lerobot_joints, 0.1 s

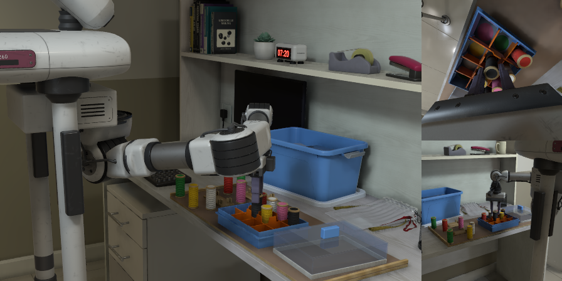R joints 66 99 -83 120 -79 91 -80, 654 -37 99, 0 0 -100, 71 71 0, 30. Torso joints 524. Base. Camera -170 -1272 579, 47 86 -22, 88 -48 1
{"j1.pos": 65.9, "j2.pos": 99.4, "j3.pos": -83.1, "j4.pos": 119.9, "j5.pos": -78.7, "j6.pos": 91.2, "j7.pos": -80.5, "grip.pos": 27, "t1.pos": 523.8, "forward.pos": 0.0, "left.pos": 0.0, "turn_left.pos": 0.0}

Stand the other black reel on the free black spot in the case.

{"j1.pos": 65.9, "j2.pos": 98.6, "j3.pos": -84.6, "j4.pos": 120.4, "j5.pos": -80.3, "j6.pos": 90.3, "j7.pos": -80.2, "grip.pos": 24, "t1.pos": 523.8, "forward.pos": 0.0, "left.pos": 0.0, "turn_left.pos": 0.0}
